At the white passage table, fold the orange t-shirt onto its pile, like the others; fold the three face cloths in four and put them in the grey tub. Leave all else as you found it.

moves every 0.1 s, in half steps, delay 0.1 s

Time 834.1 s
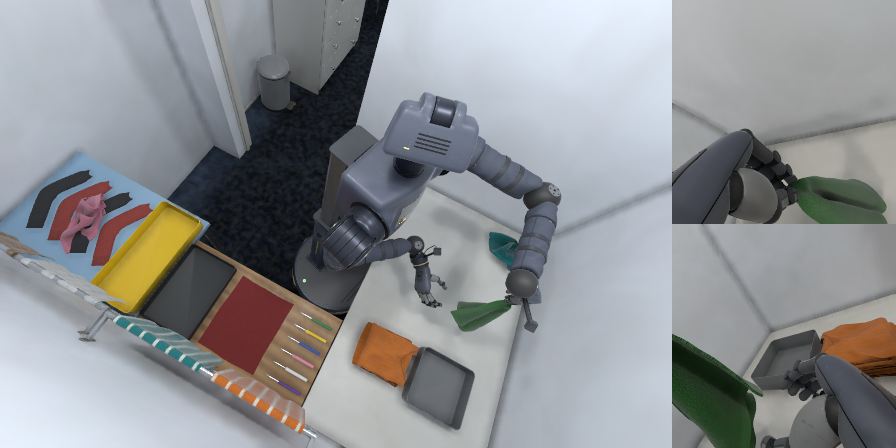C568 R636781292581542459455500411056t515511624i521582626m504582625r487583621l473585609e532758318 L667726280500600500400500499000t516463624i522448626m504451626r487453622l472451610e679685351

R503500497e505502491
R507500494e511502483
R510498491e512502479
R511498487e515502478
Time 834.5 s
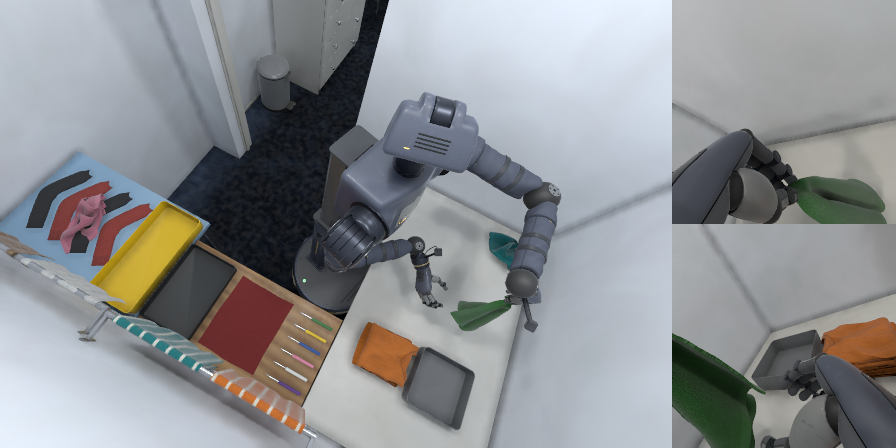C568 R637781291581542459454500411056t515511624i521582626m504582625r487583621l473585609e533758316 L667726280500600500400500499000t516463624i522448626m504451626r487453622l472451610e679685351

R515498482e515502476
R516496480e518500475
R516498480e519500473
R514500480e517500472
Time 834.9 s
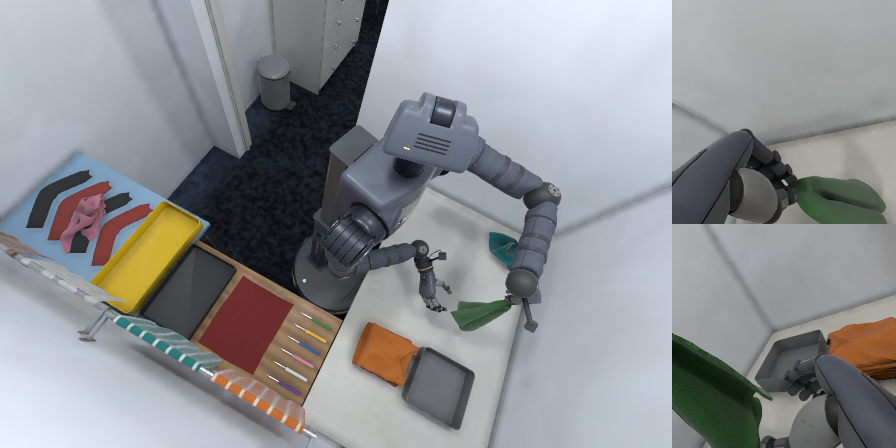C568 R641780287581542459454500411056t515511624i521582626m504582625r487583621l473585609e537758311 L667726280500600500400500499000t516463624i522448626m504451626r487453622l472451610e679685351

R513500477e516500474
R513498477e514498473
R513500477e514498473
R513500477e514498473
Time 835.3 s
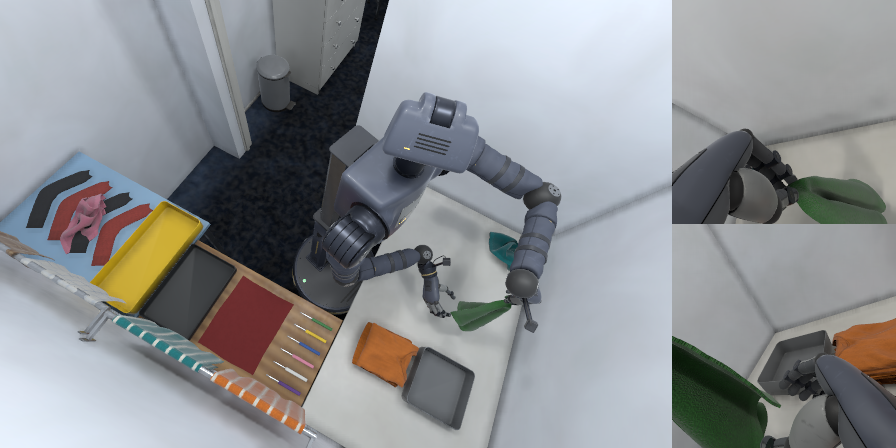C568 R644780282581542459455500411056t515511624i521582626m504582625r487583621l473585609e540758305 L667726280500600500400500499000t516463624i522448626m504451626r487453622l472451610e679685351

R511502476
R509502476
R508502477
R507502481
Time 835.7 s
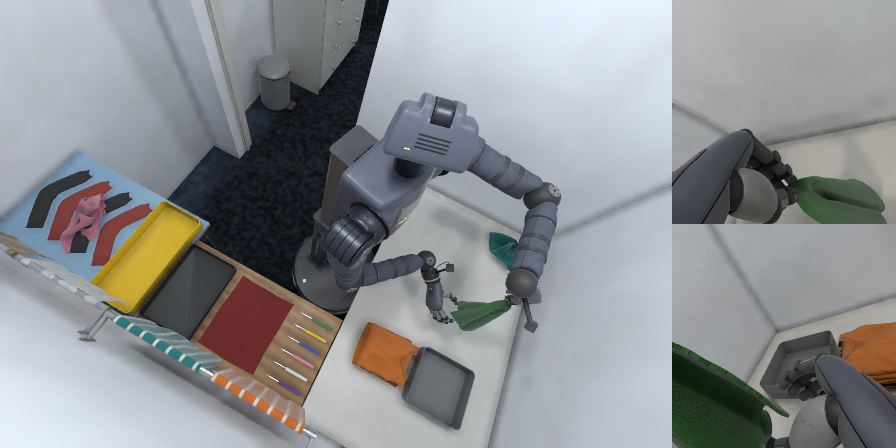C568 R646781276581542459455500411056t515511624i521582626m504582625r487583621l473585609e542758300 L667726280500600500400500499000t516463624i522448626m504451626r487453622l472451610e679685351

R505500487
R503500492
R501500496
hold
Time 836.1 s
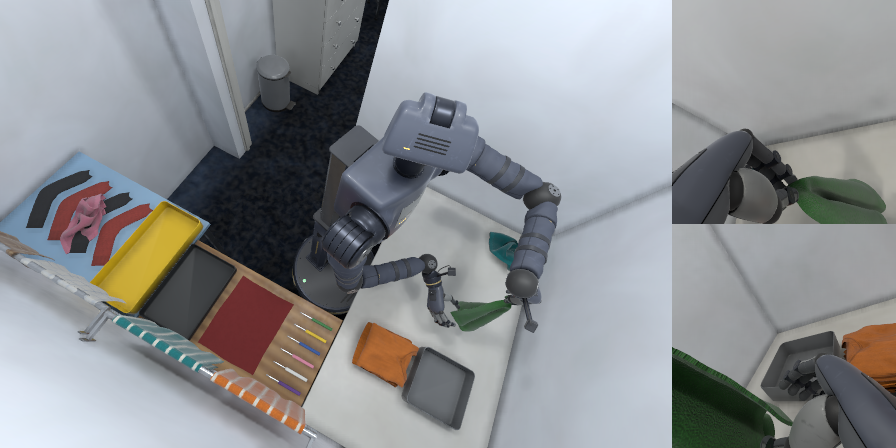C568 R647781274581542459455500411056t515511624i521582626m504582625r487583621l473585609e543758299 L667726280500600500400500499000t516463624i522448626m504451626r487453622l472451610e679685351

hold
R503500499t500506500i500496500m500496500r500496500l500496500
R504500495i500495500m500495500r500495500l500495500
R504500495t500506500i500495500m500495500r500495500l500496500
R504500495t500504500i500495500m500495500r500495500l500496500
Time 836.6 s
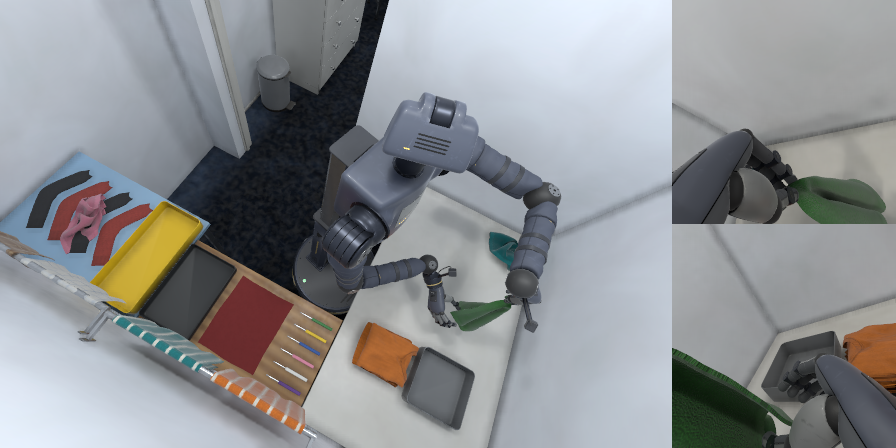C568 R648781273581542459455500411047t515516624i521578626m504578625r487579621l473580609e544758299 L667726280500600500400500499000t516463624i522448626m504451626r487453622l472451610e679685351

Rt500504500i500495500m500495500r500495500l500495500
Rt500503500i500494500m500495500r500495500
Rt500504500i500494500m500495500r500496500l500496500
Rt500504500i500494500m500495500r500496500l500495500
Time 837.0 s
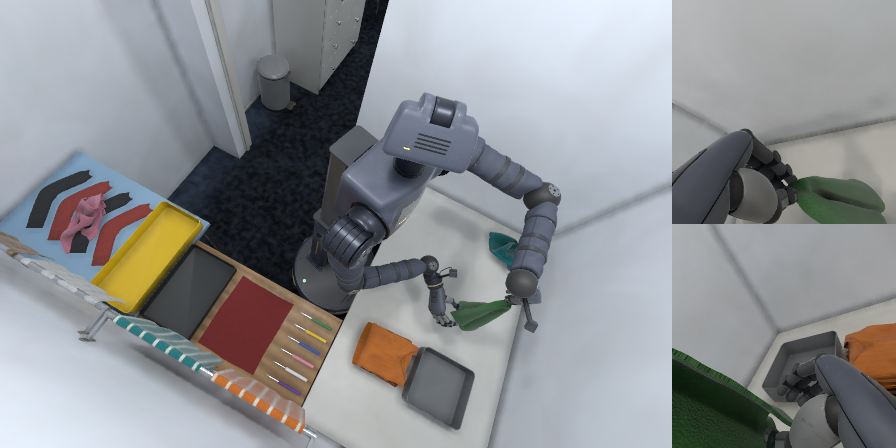C568 R648781273581542459455500411037t515520624i521572626m504572625r487573621l473575609e544757299 L667726280500600500400500499000t516463624i522448626m504451626r487453622l472451610e679685351

R500500500t500504500i500494500m500495500r500496500
Rt500504500i500494500m500495500r500496500l500495500
Rt500504500i500494500m500495500r500496500l500495500
Rt499504500i500494500m500495500r500496500l500495500
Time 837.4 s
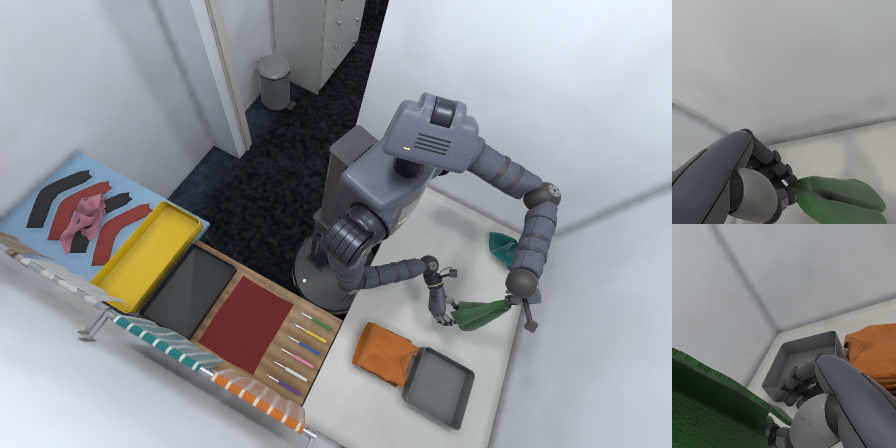C568 R648781273581542459455500411025t516525624i521564626m504566625r487568621l473569609e544757299 L667726280500600500400500499000t516463624i522448626m504451626r487453622l472451610e679685351

Rt499504500i500494500m500495500r500496500l500495500
Rt500505500i500494500m500495500r500496500l500495500
Rt500505500i500494500m500495500r500496500l500495500
Rt500505500i500493500m500495500r500496500l500495500
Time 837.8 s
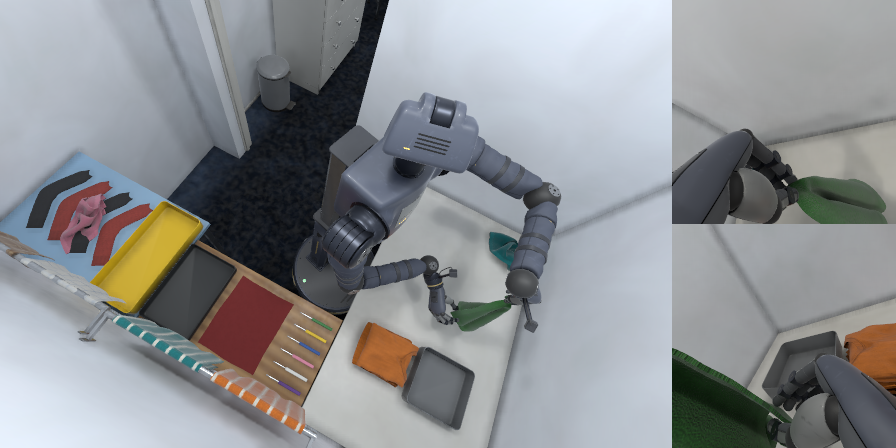C568 R648781273581542459455500411013t515530624i521556626m504560625r487563621l472563609e544757299 L667726280500600500400500499000t516463624i522448626m504451626r487453622l472451610e679685351

Rt500505500i500493499m500495500r500496500l500495500
Rt500505500i500493498m500495500r500496500l500495500
Rt500505500m500495500r500496500l500494500
Rt500506500m500495500r500496500l500494500
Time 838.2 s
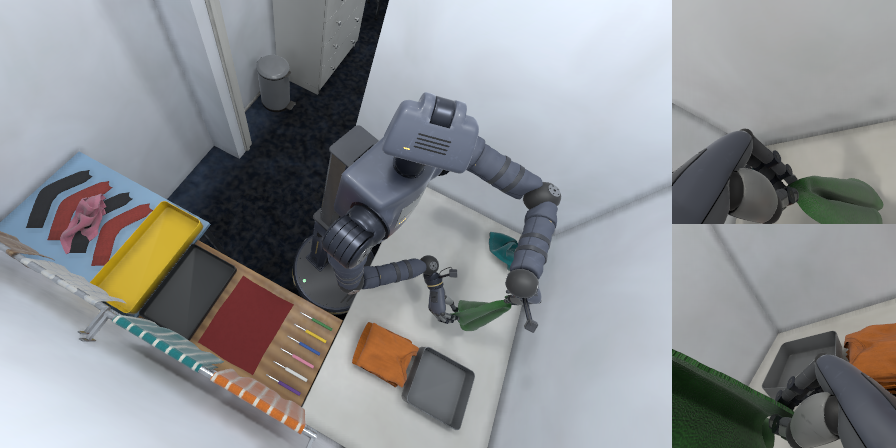C568 R648781273581542459455500411002t515535625i521551626m504553626r487558621l472556609e544757299 L667726280500600500400500499000t516463624i522448626m504451626r487453622l472451610e679685351

Rt500507500m500495500r500496500l500494500
Rt501511497i499494498m500497499r500493500
Rt503530487i498484493m500492495r500492500
Rt506544475i497475487m501487492
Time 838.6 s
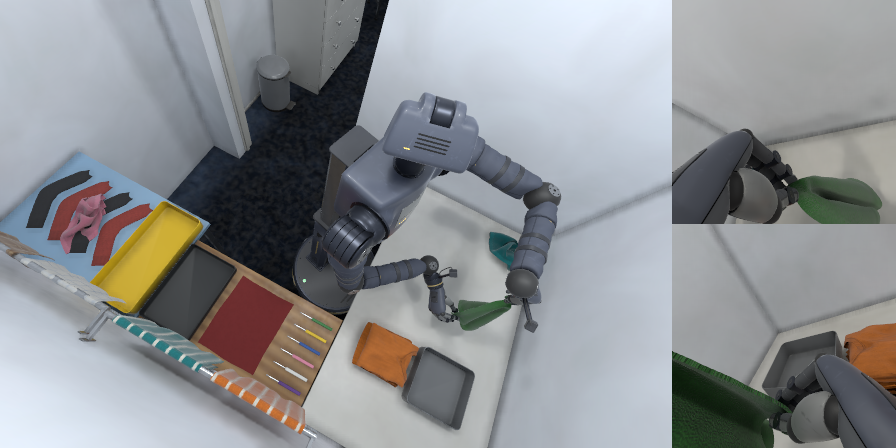C568 R648781273581542459455500411000t515537626i521551626m504550626r487551622l472550610e544757299 L667726280500600500400500499000t516463624i522448626m504451626r487453622l472451610e679685351

Rt507548470i497472485m501485492
Rm502486492
Rt507545471
Rm501486492
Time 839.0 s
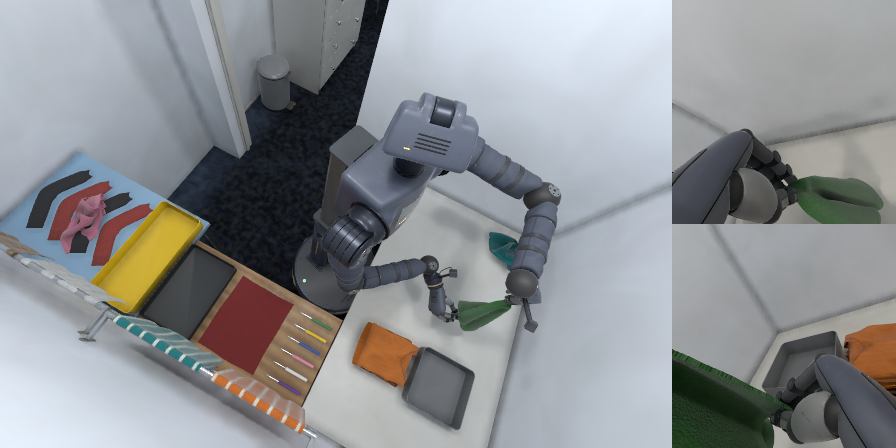C568 R648781273581542459455500411000t516539625i522550626m505550626r487547621l472549609e544757299 L667726280500600500400500499000t516463624i522448626m504451626r487453622l472451610e679685351

Rt506546471
hold
hold
R499496497497496503500m502486492 L499500502500502500500e504492506
R498494495496492505500 L501502503500504500500e503484503
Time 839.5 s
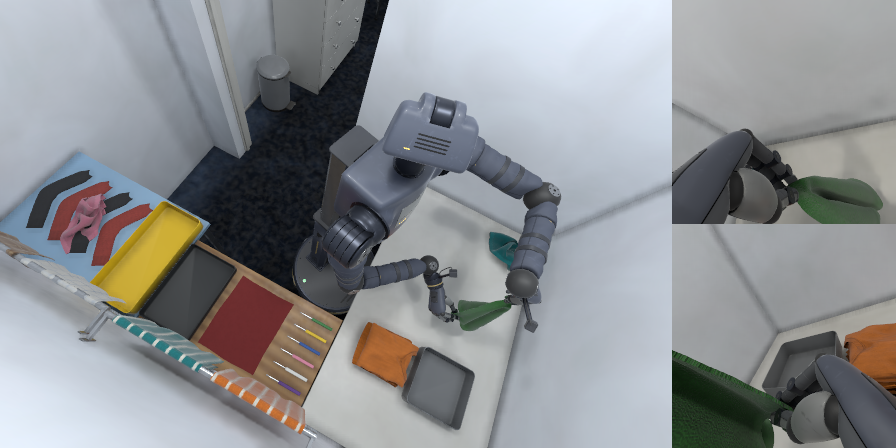C568 R648781273581542459455500411000t516539625i522550626m504549626r487547621l472549609e544757299 L667726280500600500400500499000t516463624i522448626m504451626r487453622l472451610e679685351

R496490492493488506500 L501504503500508500500e505484508
R495486490490484509500t507546471 L500506504500510500500e508486514
R493484489490480511500 L502508507500512500500e510486519
R492484486489478513500 L502508507500514500500e511486521
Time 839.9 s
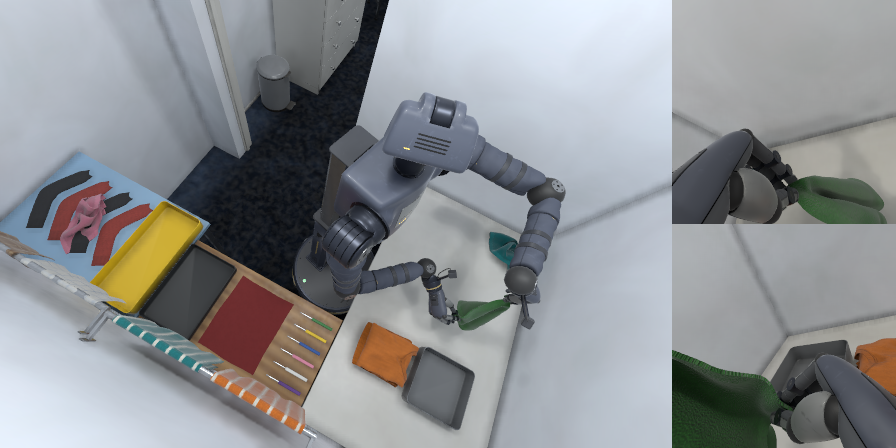C568 R648779271582545465465492407000t515540625i522550626m503548625r487547621l472549609e541757294 L667727281500600500400500505000t516463624i522448626m504451626r487453622l472451610e680681353

R492484486489478513500 L502508507500514500500e508488518
R495482485489478513500e474488454 L502510507500514500500e508488518
R495482485489478513500 L504510508500516500500
R494484487489476513500 L504510508499516502500
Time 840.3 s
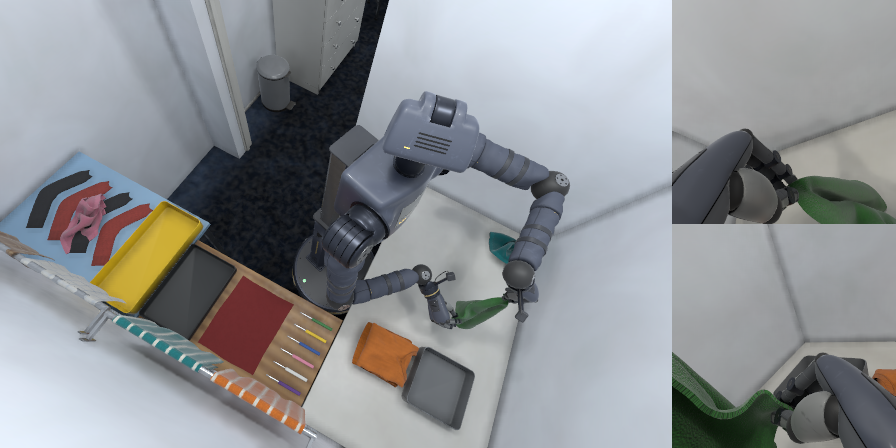C568 R646775268582551475482481403000t515540625i522550626m503548625r487547621l472549609e535756285 L668730283500600500401500517000t516463624i522448626m504451626r487453622l472451610e682678357

R494480487489476513500t507546471 L504508506499514502500
R492482486489478513500 L502510507500514500500
R493482485489478513500 L502508507500514500500
R495482485487478512500 L502508507500516500500
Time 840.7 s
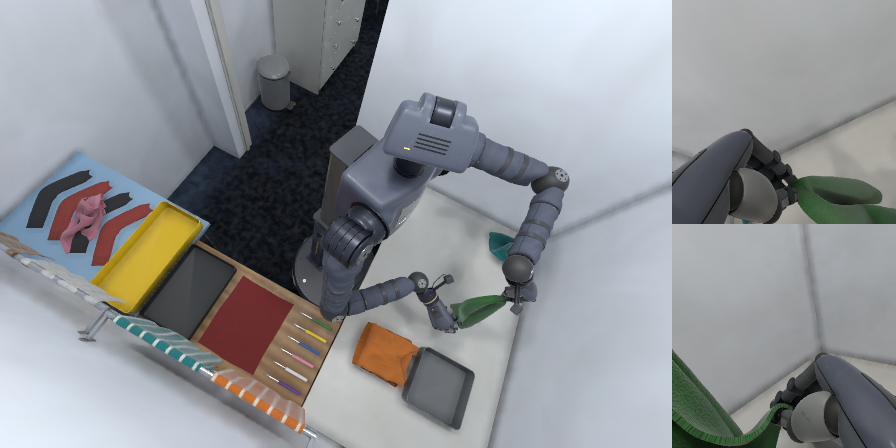C568 R645772266580558485502472404000t515541624i522550626m503548625r487547621l472549609e529753275 L669732284500600500404500528000t516463624i522448626m504451626r487453622l472451610e684679362

R495482485487478512500 L504510508500516500500
R494484487489476513500m503486492e483470447 L504510508500514500500
R496482488489476513500 L502508507500514500500
R495482485489478513500 L502508507500514500500
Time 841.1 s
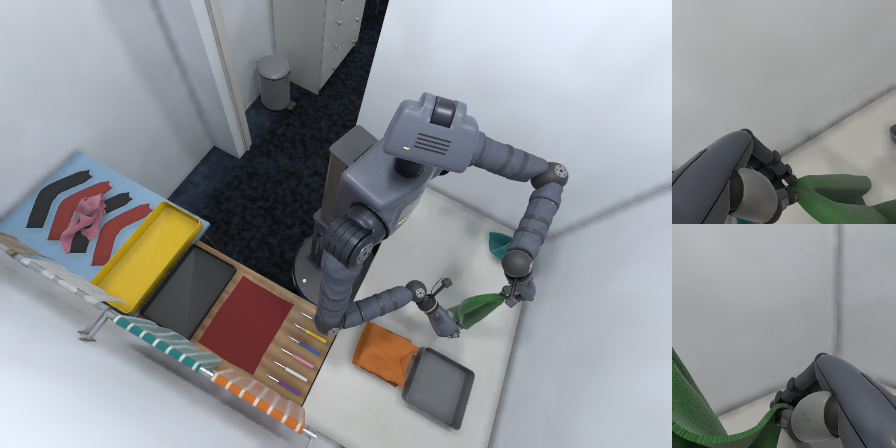C568 R643768263576564493522464409000t515541624i522550626m503548625r487547621l472549609e525748265 L669734286500600500408500539000t516463624i522448626m504452626r487453622l472451610e685680366

R495482485489478513500 L502510507500516500500
R494482487489476513500 L504510508500516500500
R494482487489476513500 L504510508500514500500
R494482487489478513500 L504510508500514500500
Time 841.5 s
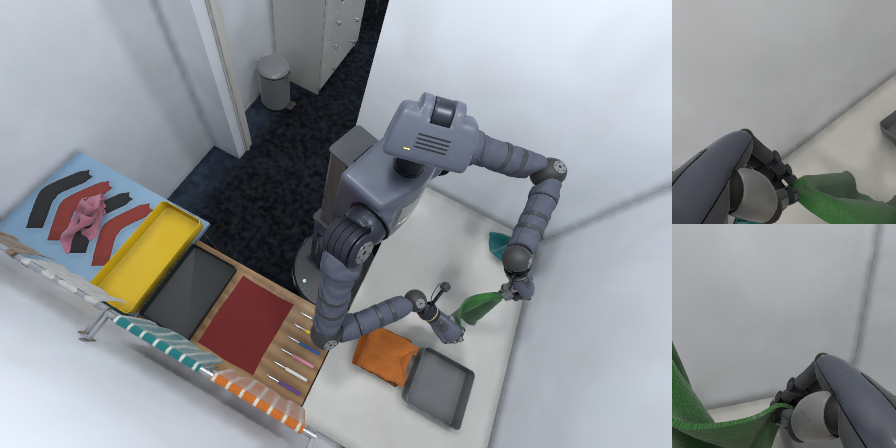C568 R642764260570571500541460418000t515542624i522550626m503549626r487547621l472549609e522741255 L670736287500600500413500549000t516463624i522448626m504452626r487453622l472451610e686681371

R497482486489478513500 L502510507500514500500
R496482488489478513500 L502508507500514500500
R495484490489480513500 L504506506500514500500
R495486490492482510500 L502506505499512502500
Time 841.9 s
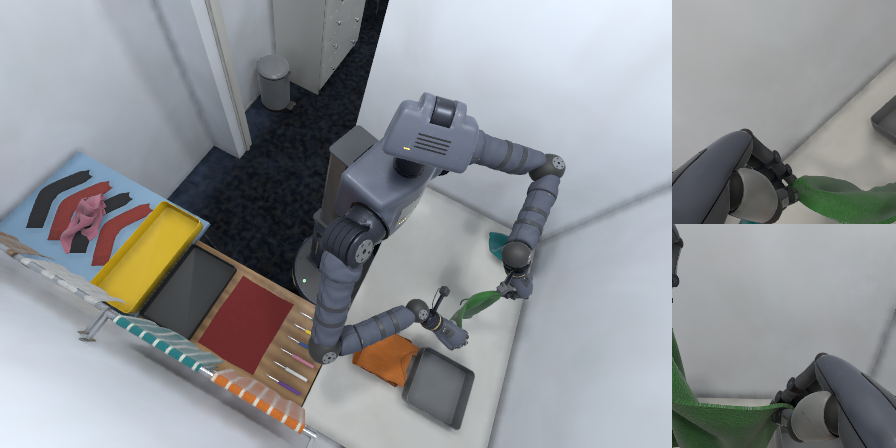C568 R641761257562578504557458430000t515542624i522550626m503549626r487547621l472549609e521732246 L671738289500600500419500558000t517463624i522448626m504452626r487453622l472451610e687682375

R498490493495486507500 L500506504499508502500
R498494495496492505500 L501504503500506500500
R499496497497496503500
hold
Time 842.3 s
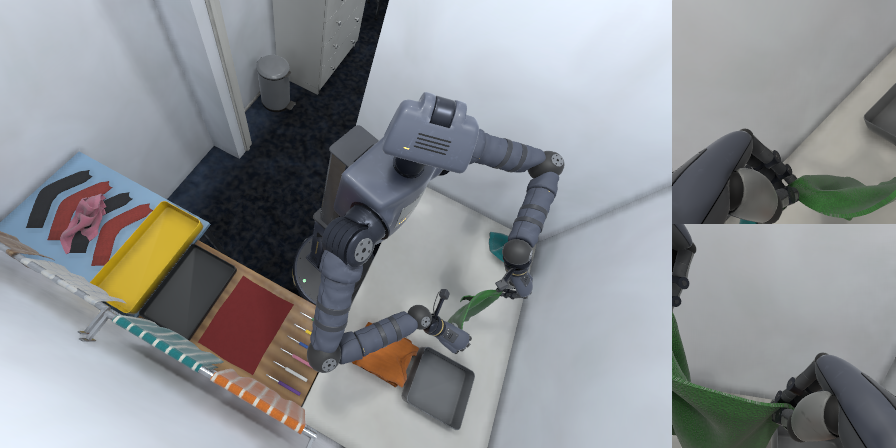C568 R640759256558581506565458437000t515542624i522550626m503549626r487547621l472549609e520727241 L671739289500600500422500563000t517463624i522448626m504452626r487453622l472451610e687682378

hold
hold
hold
hold
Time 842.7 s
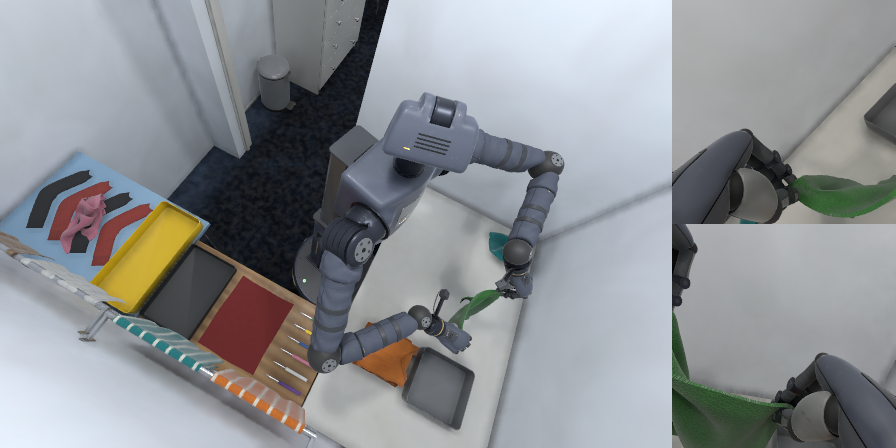C568 R640759256558581506565458437000t515542624i522550626m503549626r487547621l472549609e520726240 L671739289500600500422500563000t517463624i522448626m504452626r487453622l472451610e687682378

hold
Le499512502
Re502494494 Le496538505
Le492564505
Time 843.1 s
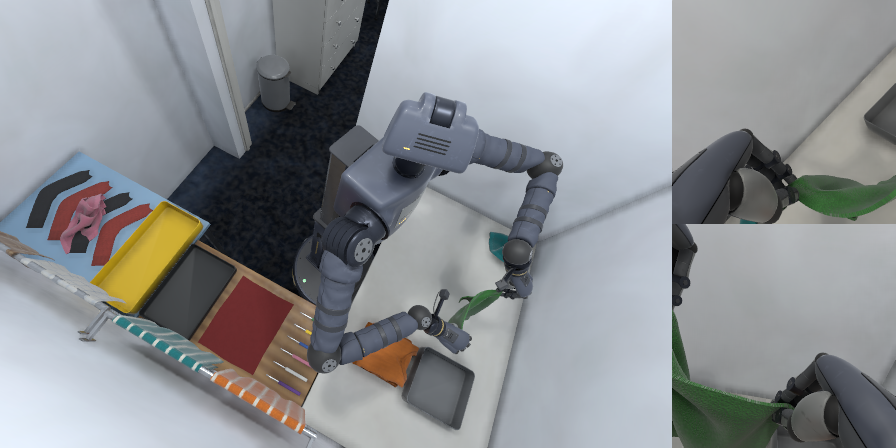C568 R640759256558581506565458437000t515542624i522550626m503549626r487547621l472549609e520726240 L671739289500600500422500563000t517463624i522448626m504452626r487453622l472451610e687683378

Le487576506
L500500500e482580504
Le477580500
Le472580496
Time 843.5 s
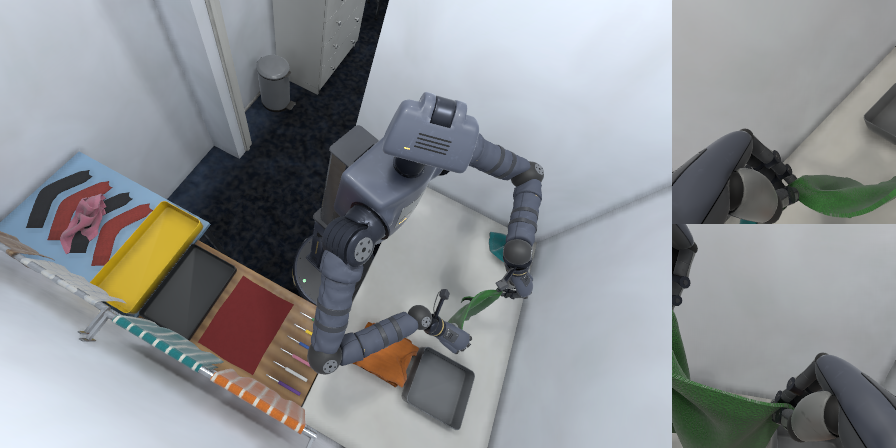C568 R640759256558581506565458437000t515542624i522550626m503549626r487547621l472549609e520725240 L671739289500600500422500563000t517463624i522448626m504452626r487453622l472451610e685699379

Le466578494
Le461576490
Le455574488
Le451574484
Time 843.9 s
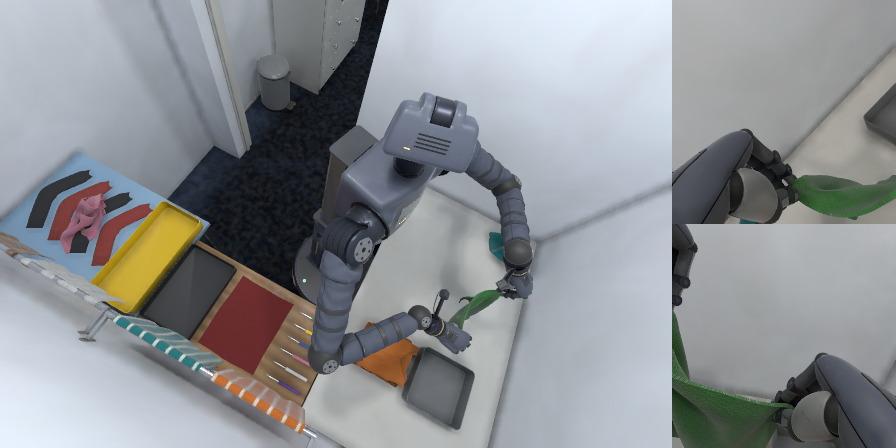C568 R640759256558581506565458437000t515542624i522550626m503549626r487547621l472549609e520725240 L671739289499600500422499563000t517463624i522448626m504452626r487453622l472451610e677716378

Le446570480
Le441566476
Le435560474
Le430556470
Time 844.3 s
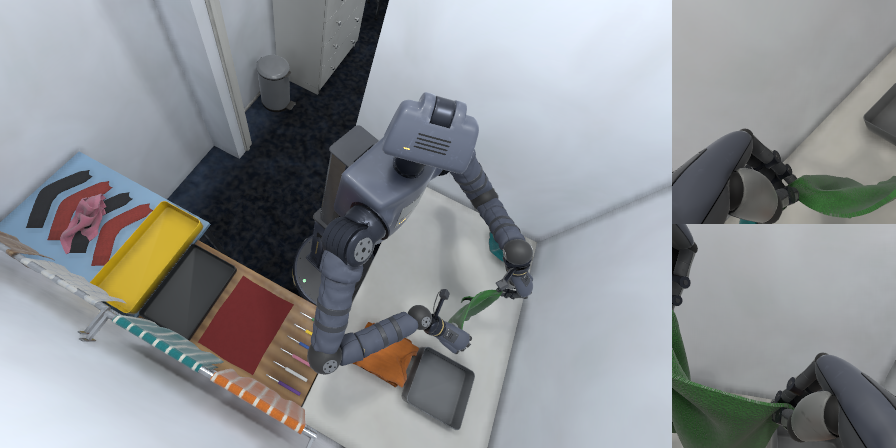C568 R640759256558581506565458437000t515542624i522551626m503549626r487547621l472549609e521726240 L671739289499600500422499563000t517463624i522448626m504452626r487453622l472451610e665732373

Le429550467
Le451532478
hold
hold
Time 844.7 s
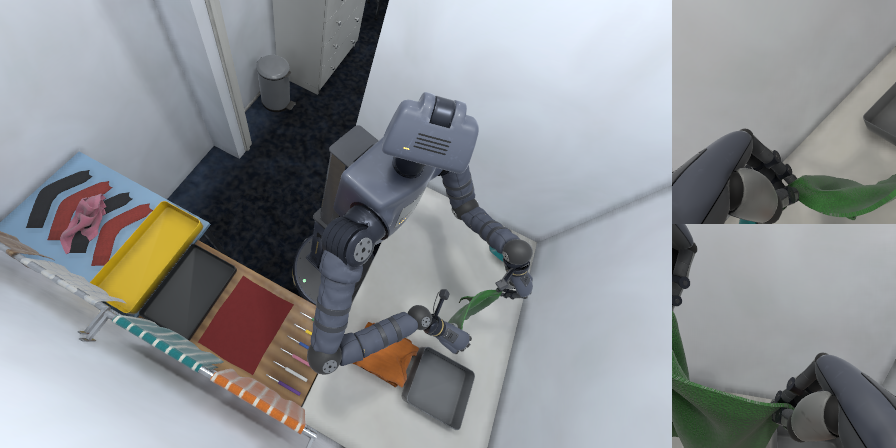C568 R640759256558581506565458437000t515542624i522551626m503549626r487547621l472549609e521725240 L671739289499600500422500563000t517463624i522448626m504452626r487453622l472451610e652742367

hold
hold
hold
hold
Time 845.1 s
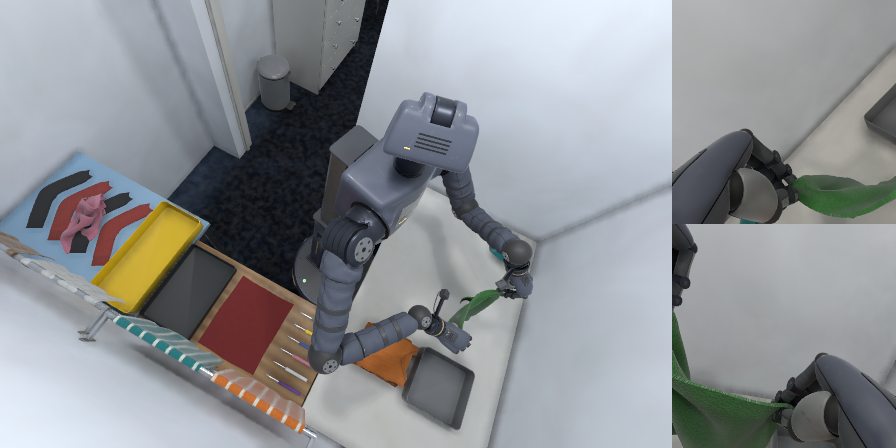C568 R640759256558581506565458437000t515542624i522551626m503549626r487547621l472549609e521725240 L671739289500600500422500563000t517463624i522448626m504452626r487453622l472451610e651742367

hold
L499500502 B500500508
B500500524
L501500503 B500500542
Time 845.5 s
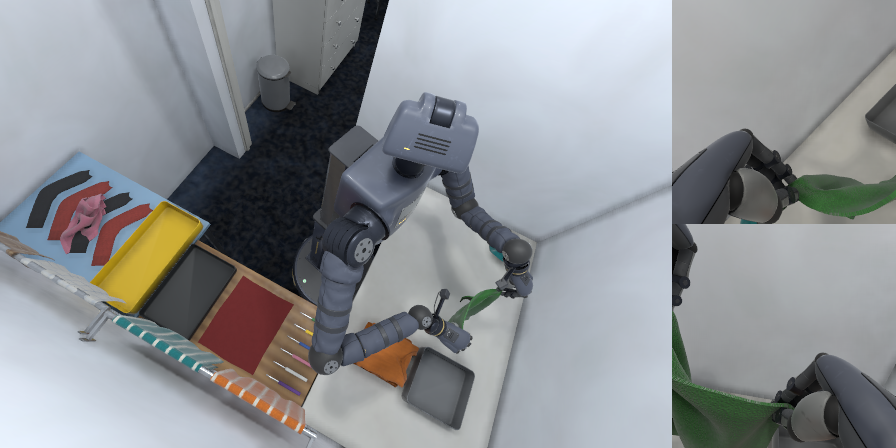C568 R642759257558581507566458438000t515542624i522551626m503549626r487547621l472549609e521725240 L672739291500600500421500562000t517463624i522448626m504452626r487453622l472451610e651742368

R505500504 B500500553
L504500506 B500500555
B500500547
B500500531
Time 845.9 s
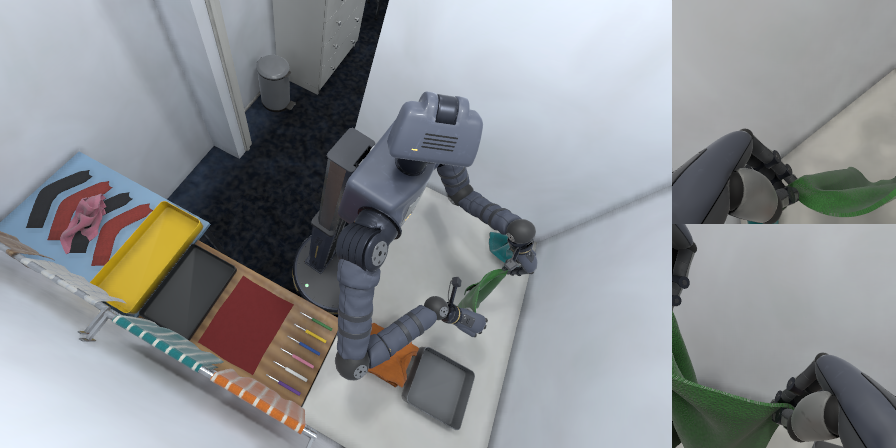C568 R657759273556581516575458449000t515542624i522550626m503549626r487547621l472549609e539726236 L682739311500600500413500549000t516463624i522448626m504452626r487453622l472451610e649742382

R495498496 L495498496
R494498493 L495498492
hold
L500500500
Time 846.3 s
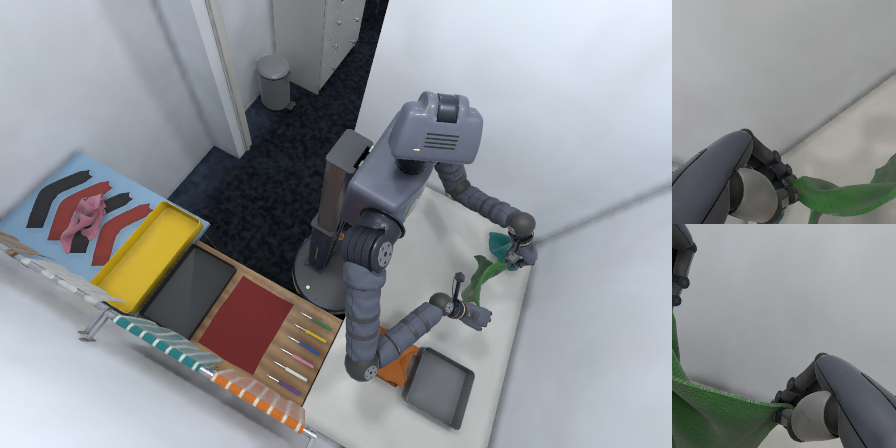C568 R660759276555581518577458452000t515542624i522550626m503549626r487547621l472549609e546725235 L683739315500600500411500546000t516463624i522448626m504452626r487453622l472451610e648742387

hold
hold
R499500502
hold
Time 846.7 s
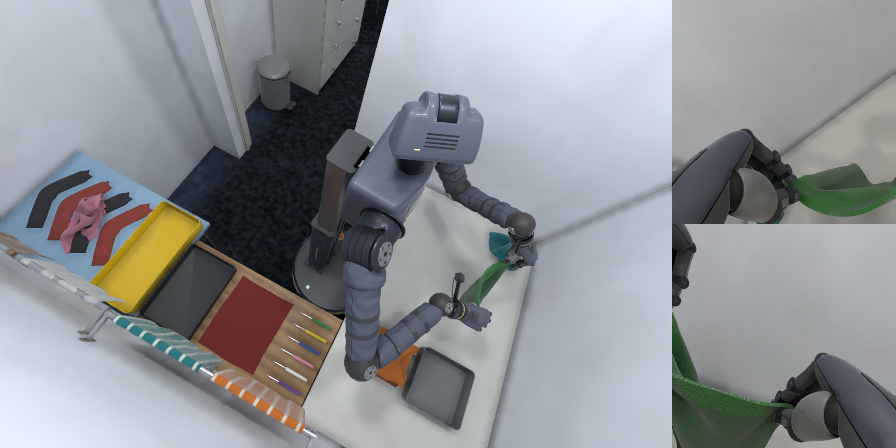C568 R660759276555581518577458452000t515542624i522550626m503549626r487547621l472549609e546725235 L683739315500600500411500546000t516463624i522448626m504452626r487453622l472451610e648742387

L499500497
hold
hold
hold
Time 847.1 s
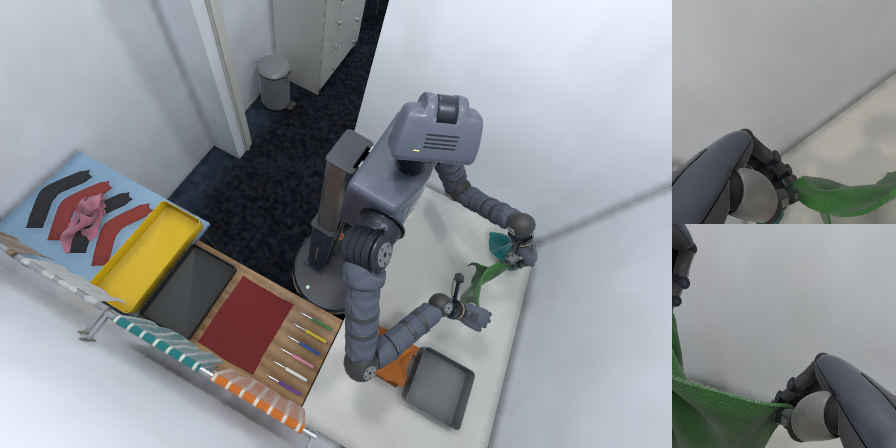C568 R659759276555581518577458452000t515542624i522550626m503549626r487547621l472549609e546725235 L683739315500600500411500546000t516463624i522448626m504452626r487453622l472451610e648742387

L499498502
hold
hold
L500500500
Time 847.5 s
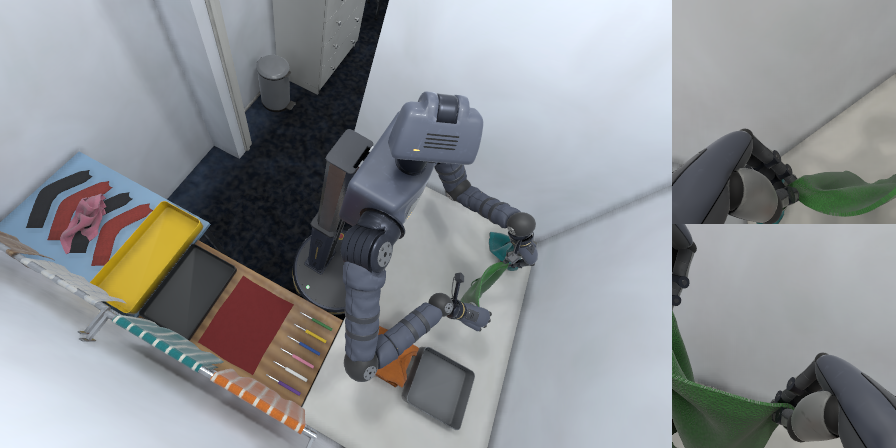C568 R660759276555581518577458452000t515542624i522550626m503549626r487547621l472549609e546725235 L683739315500600500411500546000t516463624i522448626m504452626r487453622l472451610e648742387

hold
hold
hold
hold
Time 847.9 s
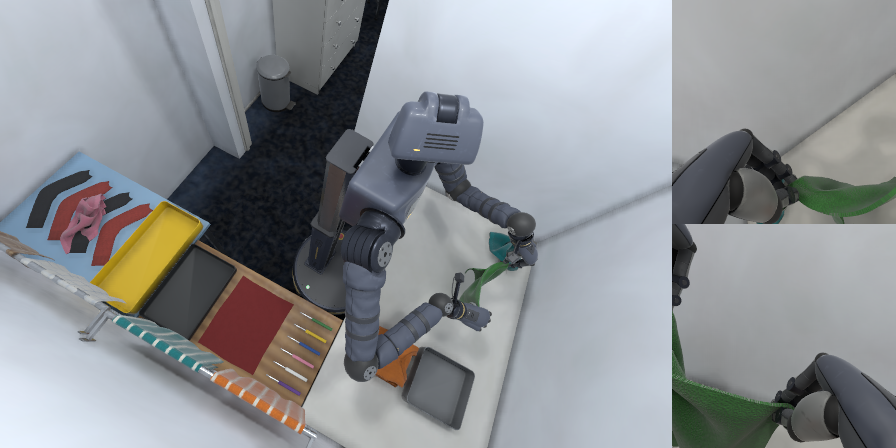C568 R660759276555581518577458452000t515542624i522550626m503549626r487547621l472549609e546725235 L683739315500600500411500546000t516463624i522448626m504452626r487453622l472451610e648742387

hold
hold
hold
hold
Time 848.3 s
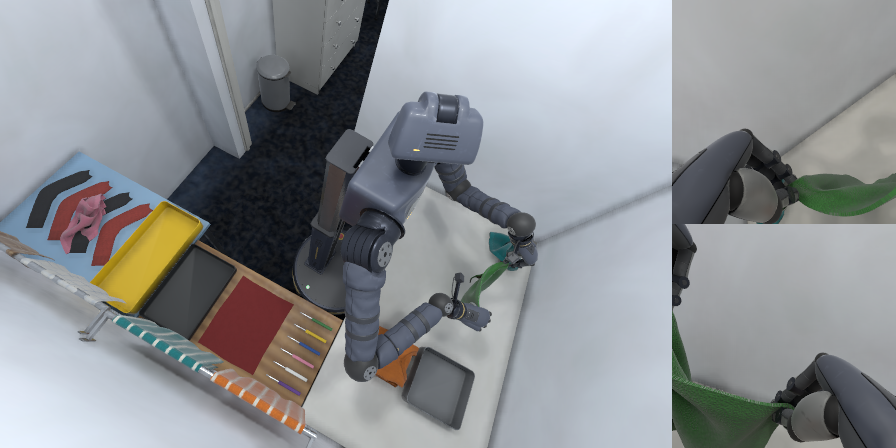C568 R660759276555581518577458452000t515542624i522550626m503549626r487547621l472549609e546725235 L683739315500600500411500546000t516463624i522448626m504452626r487453622l472451610e648742387

hold
hold
hold
hold
